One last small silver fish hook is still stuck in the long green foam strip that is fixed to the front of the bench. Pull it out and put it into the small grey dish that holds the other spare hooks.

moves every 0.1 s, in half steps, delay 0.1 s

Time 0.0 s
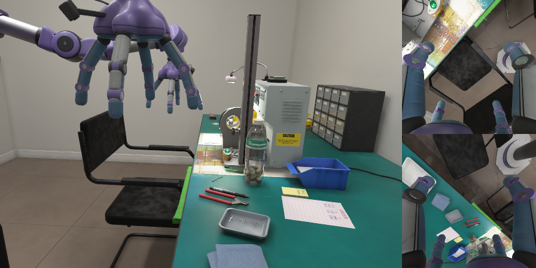C514 R467515377500600500506500600195t500390679i609500679m500609679r391500679 L471539524500600500494500400195t500610679i610500679m500390679r390500679

hold
Ri503500499r497500499
Ri513500494r487500494
Ri523500489r477500489
Ri526500486r474500486
Ri521500486r479500486
Ri514500489r486500489
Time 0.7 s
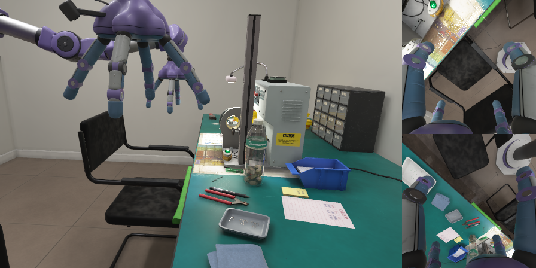C514 R467515377500600500506500600195t500390679i639500664m500609679r361500664 L471539524500600500494500400195t500610679i610500679m500390679r390500679

Ri505500495r495500495
Ri508500493r492500493
Rt500501500i505500495m500499500r495500495
R506506501504504500500t500502501m500497501 L499500502
R520516501511510497500t500506502i499500501m500492503r501500501 L500500504
R531528500518516496500t500505500i501500499m500496500r499500499 L501500507
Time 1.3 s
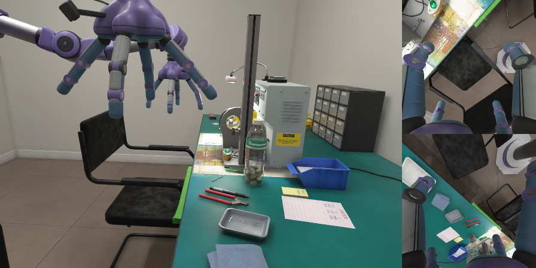C514 R467516378500600502508498600195t500392680i645500658m500608679r355500658 L471539524500600500494500400195t500610679i610500679m500390679r390500679

R540536500523518494500t500504499m500497499 L499500511
R547542501527520491500t500508498m500493498 L498500517
R550548503528522489500t500501500i502500498m500498500r498500498 L498500521
R554556500528524489500t500502500i504500496m500497500r496500496 L497500523
R555558497528522489500t500508500m500495500 L495500527
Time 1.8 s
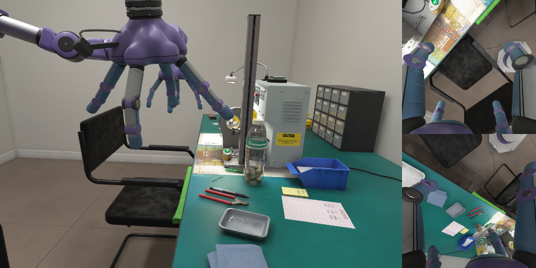C514 R479526378509597524525475594180t500400679i641500662m500600680r359500662 L471539528500600500494500400195t500610679i610500679m500390679r390500679

R551560497528522489500m500490499 L496500529
R548560498528522489500t500509499m500490499 L497500532
R543560499527522487500t500506500m500490500 L496500534
R539558495525524486500t500505500m500495500 L496500534
R535554493525526486500t500505500m500495500 L496500534
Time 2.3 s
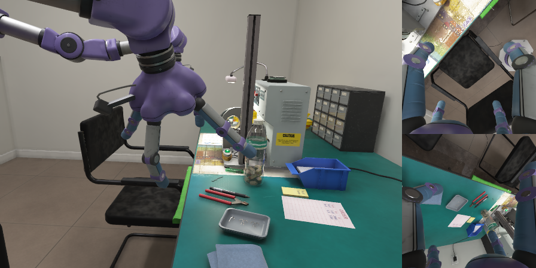C514 R491542378524587544538450578154t500412679i641500662m500586679r359500662 L470539536500600500494500400195t500610679i610500679m500390679r390500679

R530550493525526486500t500507500m500496500 L496500534
R522546496524526488500t500508500m500490500 L496500534
R518542496522526487500t500508500m500495500 L496500534
R513538500521526486500t500507500m500489500 L497500532
R508536502520528488500t500506500m500495500 L497500528
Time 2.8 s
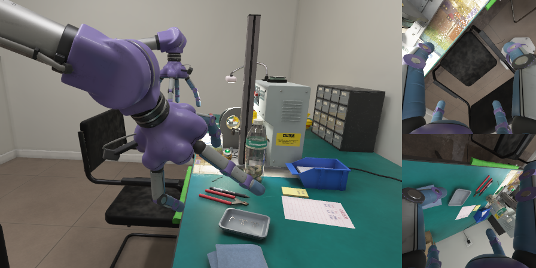C514 R498554377544572553547431554134t500424679i641500662m500578679r359500662 L469539545500600500494500400195t500610679i610500679m500390679r390500679

R503532504520530488500t500506500m500489500 L497500528
R497530505517530489500t500503500m500495500 L498500526
R494526508517530489500t500510500m500495500 L497500523
R490522511517532489500t500505500m500495500 L497500519
R487522512519532489500t500511500m500489500 L497500514
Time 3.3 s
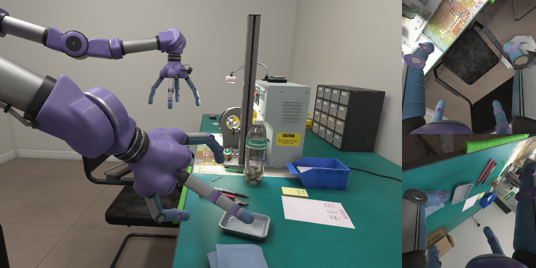C514 R499561378565558549551419528114t500434679i641500662m500567679r359500662 L468539552500600500494500400195t500610679i610500679m500390679r390500679

R486518515519530489500t500502499i504500496m500494499r496500496 L499500511
R484512519520530492500t500502500i505500495m500498500r495500495 L499500506
R486508522519532494500t500505500m500495500 L501500503
R487506525518532496500t500511500m500489500
R486504531518532500500t500512500m500488500
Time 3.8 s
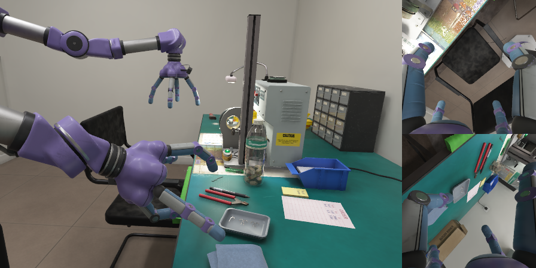C514 R496564382582545536549413499096t500442679i640500663m500558679r360500663 L468539554500600500494500400195t500610679i610500679m500390679r390500679

R490502537517532502500t500503499i505500496m500496499r495500496
R492502543516532504500t500501500i506500495m500498500r494500495
R493500548516532508500t500511500m500490500
R497498555514532512500t500503500i502500498m500496500r498500498
R500496563513532514500t500501500i501500499m500499500r499500499
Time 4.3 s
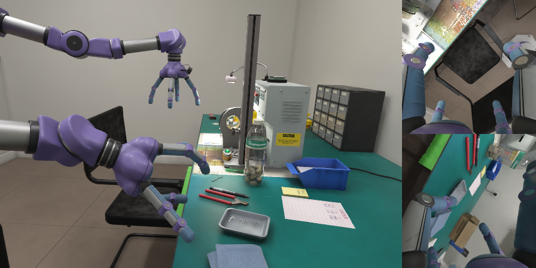C514 R494565392588545518548417471071t500455679i645500658m500546679r355500658 L468539554500600500494500400195t500610679i610500679m500390679r390500679

R501494568514532516500t500504500i501500499m500490500r499500499
R502494571513530518500t500511500
R503496573513530518500t500511500m500488500
R503498578512530520500t500511500m500488500
R504498581511528522500t500505500m500499499
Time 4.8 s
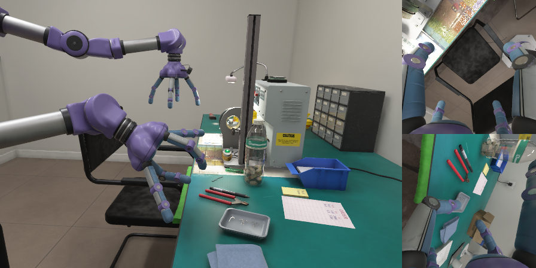C514 R494564410582557500549430448050t500465679i646500658m500534679r354500658 L468539554500600500494500400195t500610679i610500679m500390679r390500679

R503502582511528522500t500503499i498500502m500494498r502500502
R502506584513528522500t500507500i500500499m500495500r500500499
R501510586513526522500t500505501m500496501
R501514586513526522500t500503499i499500500m500497499r501500501
R498518587513526522500t500505500i503500497m500495500r497500497
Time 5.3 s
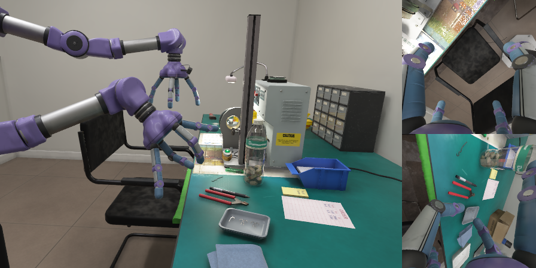C514 R494566432568573490546447429034t500474679i642500661m500527679r358500661 L468539554500600500494500400195t500610679i610500679m500390679r390500679

R498518587513526522500
R498520587515526523500
R499524585515526523500t500502499i505500496m500497499r497500497
R498524582515526523500t500500501i503500497m500499500r497500497
R497524577513526522500t500499500i505500496
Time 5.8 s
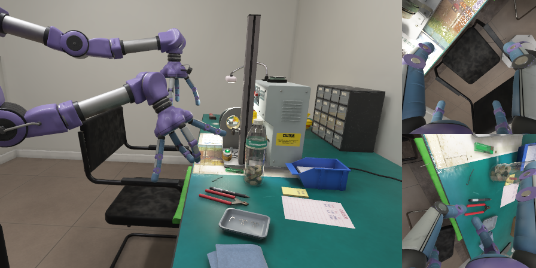C514 R493572455548587486536466413023t500479678i642500661m500522678r359500662 L468539554500600500494500400195t500610679i610500679m500390679r390500679

R496524574515526523500i505500496r497500497
R496524570515524523500r497500497
R496522565516524522500i502500498r497500497
R495522558516524522500r497500497
R496520552518526522500r497500497
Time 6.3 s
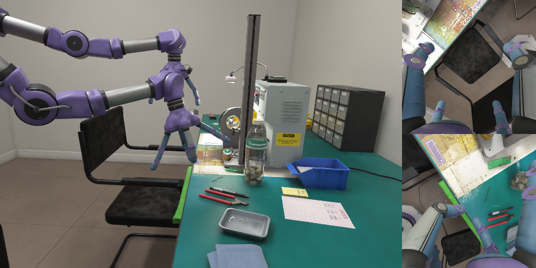C514 R491579474526596489519484403025t500478679i646500658m500522679r361500664 L468539554500600500494500400195t500610679i610500679m500390679r390500679

R498518544518526522500t500501500
R497514537517524520500r495500496
R497510528513520518500r494500495
R497506519511514514500r495500496
Rr495500496
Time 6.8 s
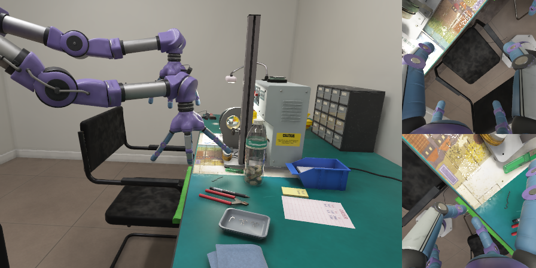C514 R490583484507600498499498400024t500479679i646500658m500522679r360500663 L468539554500600500494500400195t500610679i610500679m500390679r390500679

Rr495500496
R500500500r495500496
hold
R499504497
R500510491r498500498
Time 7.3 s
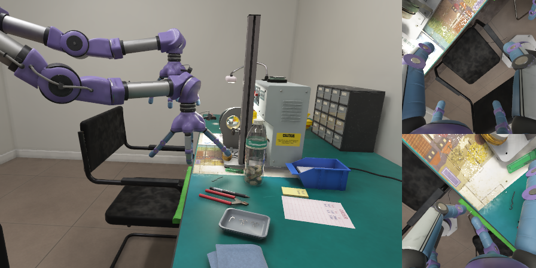C514 R490583485505600500497500400024t500479679i646500658m500522679r356500659 L468539554500600500494500400195t500610679i610500679m500390679r390500679

R500518487
R499524484
R497526487
R498524495
R500520500
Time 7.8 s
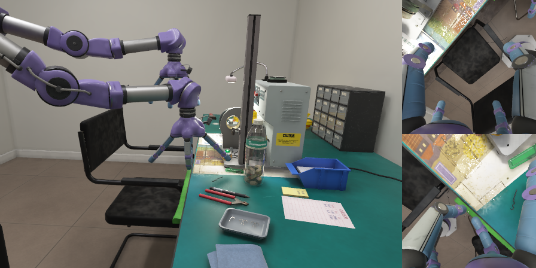C514 R489589481505600500498500400024t500479679i646500658m500522679r356500659 L468539554500600500494500400195t500610679i610500679m500390679r390500679

R500516500
R500512500
hold
hold
R496502500t500502501m501497501r498500498
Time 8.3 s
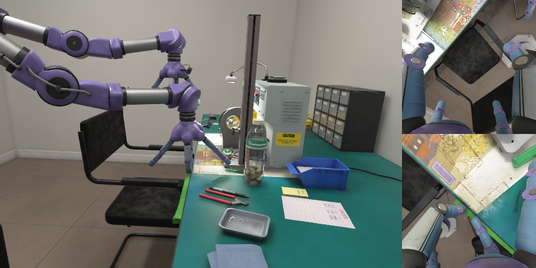C514 R490591481505600500498500400023t500479678i646500658m499522679r356500659 L468539554500600500494500400195t500610679i610500679m500390679r390500679

R489496499t500504501m501496501
R476494499t500502500m500498500
R468496497t500504498i498500501m499494497r499500499
R471504499t500501500i500500499m500498500r497500497
R482510500i501500499m500499500
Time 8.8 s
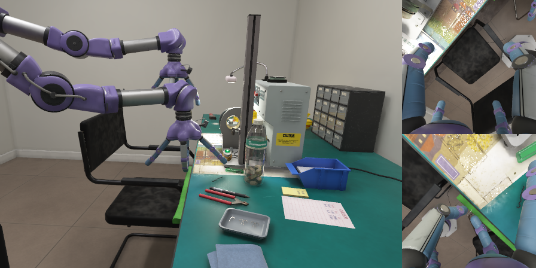C514 R484590481505600500498500400014t500483678i644500659m500517678r357500660 L468539554500600500494500400195t500610679i610500679m500390679r390500679

R491514500r496500496
R498514499r496500496
R504510500
R509504500
R510500498r495500496
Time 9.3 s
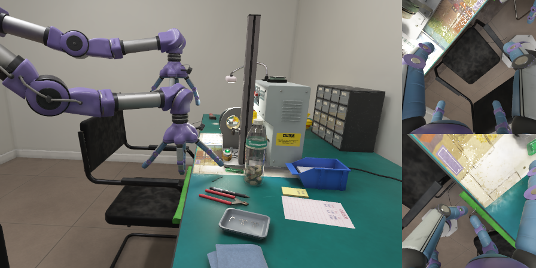C514 R483593481505600500498500400014t500483679i646500657m500517679r357500660 L468539554500600500494500400195t500610679i610500679m500390679r390500679

R508500497
Rr497500498
R502500501
hold
hold
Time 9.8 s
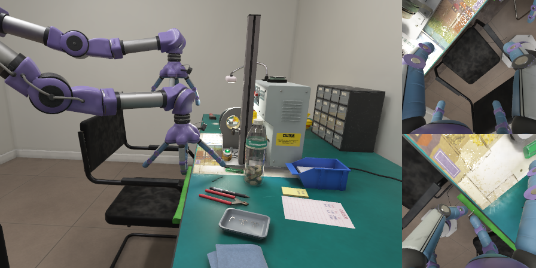C514 R485593481505600500498500400014t500483679i646500657m500517679r354500657 L468539554500600500494500400195t500610679i610500679m500390679r390500679

Rt500506500m500496501
hold
Rt500506500m500495500
Rt500506499m500493499
Rt500505499m500493499
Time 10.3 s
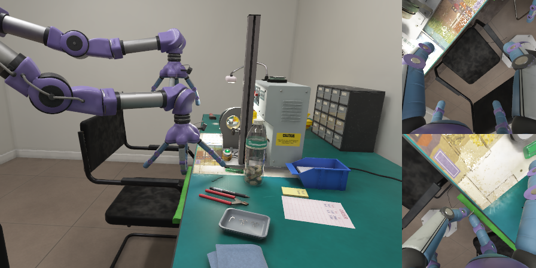C514 R485593481505600500498500400002t500490679i646500657m500512679r355500658 L468539554500600500494500400195t500610679i610500679m500390679r390500679

Rt500504500
Rt500503498i498500502m501495496r501500500
Rt500504497i494500505m501493495r504500504
Ri492500506r506500505
Rt500506497i492500506m500492496r505500504
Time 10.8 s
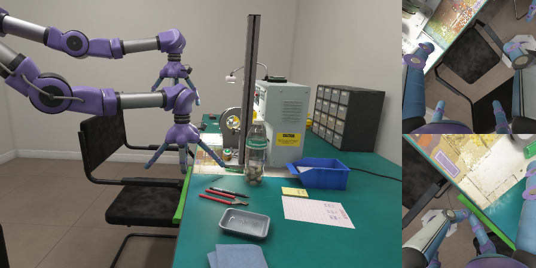C514 R485593481505600500498500400000t500492679i641500662m500509679r360500663 L468539554500600500494500400195t500610679i610500679m500390679r390500679

Ri492500506r505500504
Ri493500505r506500504
Ri492500505
R500498500i492500505r504500502
R500496500i493500504r506500504
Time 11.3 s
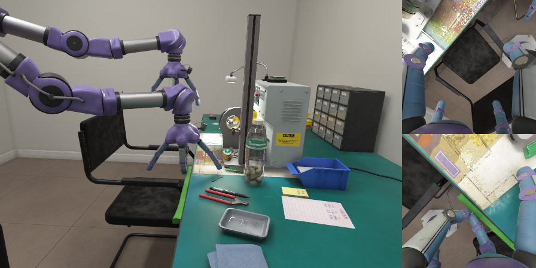C514 R485593481505600500498500400000t500493679i629500670m500509679r368500668 L468539554500600500494500400195t500610679i610500679m500390679r390500679

R500494500i495500503r507500504
R500490500i496500503r507500504
R500488500
R504484500r503500502
R507482499
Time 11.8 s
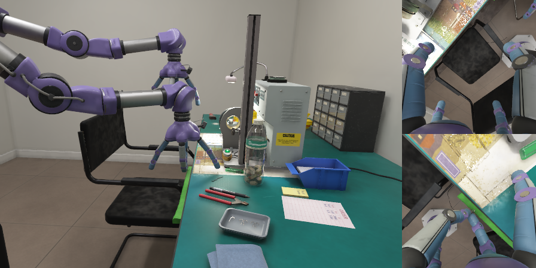C514 R485590481505600500498500400000t500493679i623500674m500509679r376500673 L468539554500600500494500400195t500610679i610500679m500390679r390500679

R513482496
R520486492
R525490490
R525494490
R515496492
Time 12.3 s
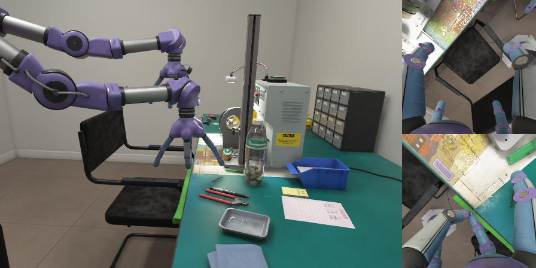C514 R490587479505600500498500400000t500493679i623500674m500509679r377500674 L468539554500600500494500400195t500610679i610500679m500390679r390500679

hold
hold
hold
R502496487
R503490472
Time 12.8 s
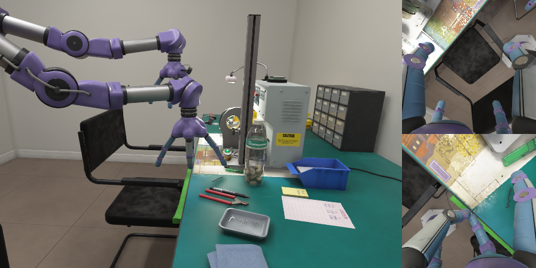C514 R491586478505600500498500400000t500493679i623500674m500509679r377500674 L468539554500600500494500400195t500610679i610500679m500390679r390500679

R506486458
R508484450497498501500
R510482440
R512482432497498501500
R517482423497498501500t500506497i499500500
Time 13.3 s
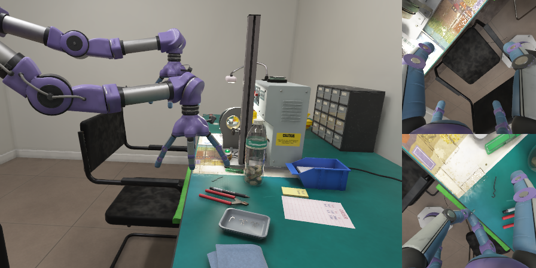C514 R493582463505600498499498400000t500493679i623500674m500509679r377500674 L468539554500600500494500400195t500610679i610500679m500390679r390500679

R521482419497498501500r501500500
R526486414497496501500i499500500
R530486414497496501500r501500500
R535490414497494501500
R539492414498494499500
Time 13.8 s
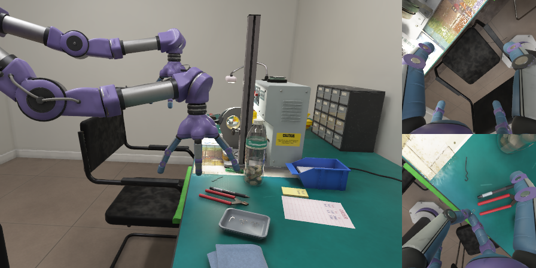C514 R500578441505600496503496400000t500493679i621500674m500509679r379500674 L468539554500600500494500400195t500610679i610500679m500390679r390500679

R540494413498494499500
R540496413498494499500
R540500417498494499500
R541504420498494499500
R539506423499494497500
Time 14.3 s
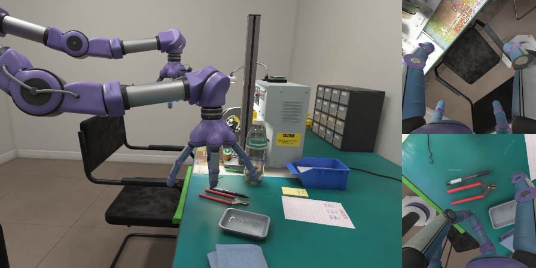C514 R511578419505600496508495400000t500493679i621500674m500509679r379500674 L468539554500600500494500400195t500610679i610500679m500390679r390500679

R537510427497494496500
R535514432497496496500
R529518439499496497500
R525520446499496497500
R519522454499496497500
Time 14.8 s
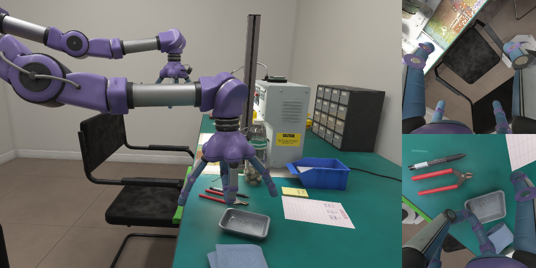C514 R519582401507600495513494401000t500493679i621500674m500509679r379500674 L468539554500600500494500400195t500610679i610500679m500390679r390500679

R515522465500496496500
R510522471
R507512486
hold
hold
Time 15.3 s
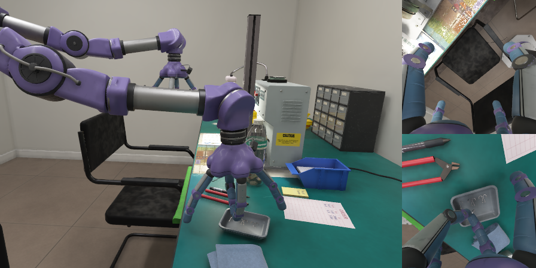C514 R522586395509599495514494401000t500493679i621500674m500509679r379500674 L468539554500600500494500400195t500610679i610500679m500390679r390500679

hold
R500508500
R500516500
R499516502
R499510502t500504498m499494497
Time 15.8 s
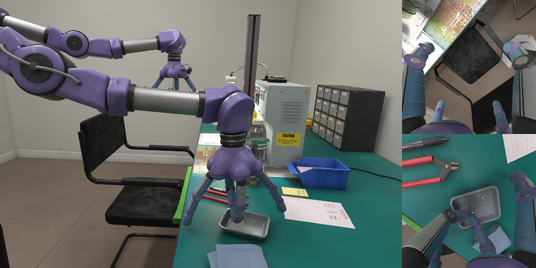C514 R522588395509599495514494401000t500493679i621500674m500509679r379500674 L468539554500600500494500400195t500610679i610500679m500390679r390500679

R500506500t500502499m500498499
R501502498t500499500m500501500
R502500496t500497500m500503500
Rt500495500m500505500
Rt500491499i512500493m501507499r488500493
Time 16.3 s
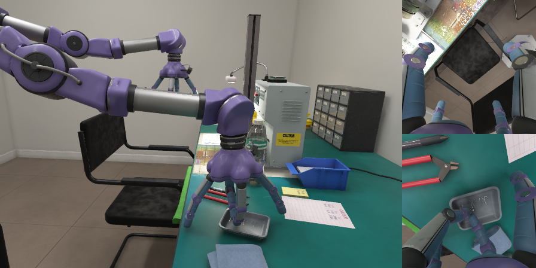C514 R522589395509599495514494401003t500490679i621500674m499512679r379500674 L468539554500600500494500400195t500610679i610500679m500390679r390500679

Rt500493500i518500489m501504500r484500490
Rt500496500i518500488r484500489
Ri513500491r487500491
Ri508500494r491500493
Rr494500495
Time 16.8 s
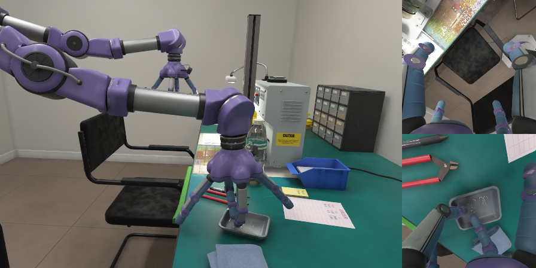C514 R522589395509599495514494401014t500483679i644500659m500517679r356500659 L468539554500600500494500400195t500610679i610500679m500390679r390500679

R498498499i502500498
R498490499
R496480500t500498500i503500497m500502499r495500496
R490462502
R481446502t500495500m500506500r497500497
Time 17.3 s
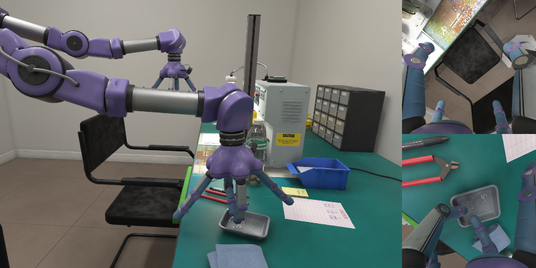C514 R521584395509599495514494401016t500482679i643500660m500517678r355500658 L468539554500600500494500400195t500610679i610500679m500390679r390500679

R470432501t500493500m500507500
R457424501
R443424502
R434430502
R431446503
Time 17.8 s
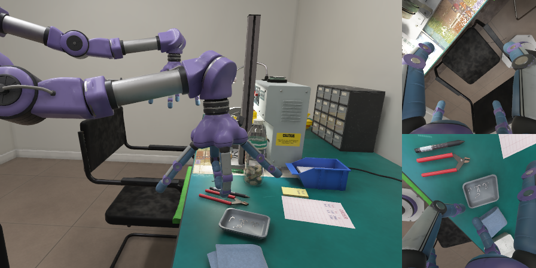C514 R508565396511599495514493401029t500475679i644500660m500524678r354500657 L468539554500600500494500400195t500610679i610500679m500390679r390500679

R434460502
R449474503
R468484502
R486494502
hold
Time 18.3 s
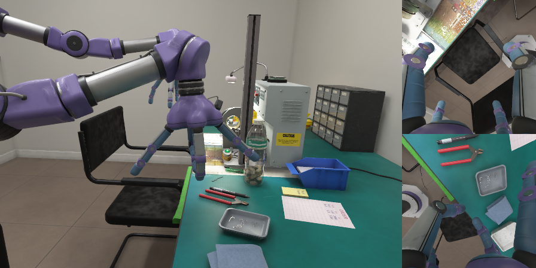C514 R497559397510599495514493401030t500475679i644500660m500524678r354500657 L468539554500600500494500400195t500610679i610500679m500390679r390500679

hold
hold
hold
R498500499
hold
hold
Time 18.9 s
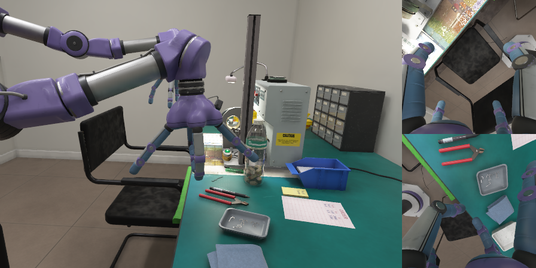C514 R497559396509599495514494401030t500475679i644500660m500524678r354500657 L468539554500600500494500400195t500610679i610500679m500390679r390500679

hold
hold
hold
hold
hold
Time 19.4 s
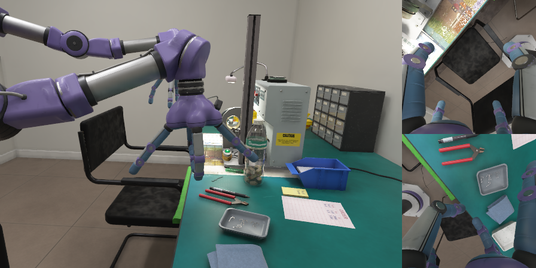C514 R497559396509599495514494401030t500475679i644500660m500524678r354500657 L468539554500600500494500400195t500610679i610500679m500390679r390500679

hold
hold
hold
hold
hold
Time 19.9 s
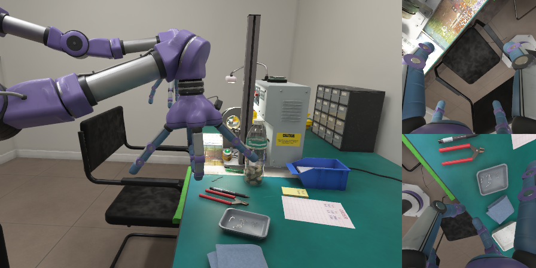C514 R497559396509599495514494401030t500475679i644500660m500524678r354500657 L468539554500600500494500400195t500610679i610500679m500390679r390500679

done
